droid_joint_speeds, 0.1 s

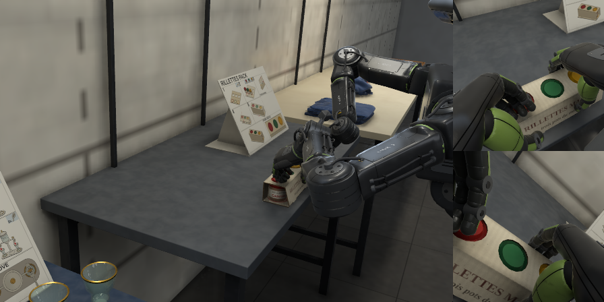R joints 97 25 -128 126 26 -84 126, 443 -95 869, 23 -3 -97, 97 -10 23, 76, tips 15 -2 124, 21 89 125, 4 89 126, -13 92 121, -30 107 101. L joints 63 45 -79 124 49 -54 79, 407 15 913, -19 -49 -85, -96 26 7, 29, tips 15 -25 124, 21 -69 125, 4 -69 125, -12 -70 121, -28 -71 109. Torso joints 413. Base. Camera 185 1273 1427, 31 -89 -34, -94 -35 5

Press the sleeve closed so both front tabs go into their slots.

[0.00, 0.00, 0.00, 0.00, 0.00, 0.00, 0.00, 0.37, 0.000, 0.052, -0.007, 0.000, 0.000, 0.000, 0.000, 0.000, 0.000, 0.000, 0.000, 0.000, 0.000, 0.000, 0.000, 0.00, 0.00, 0.00, 0.00, 0.00, 0.00, 0.00, 0.70, 0.000, 0.000, 0.000, 0.000, 0.000, 0.000, 0.000, 0.000, 0.000, 0.000, 0.000, 0.000, 0.000, 0.000, 0.000, 0.000, 0.000, 0.000, 0.00]
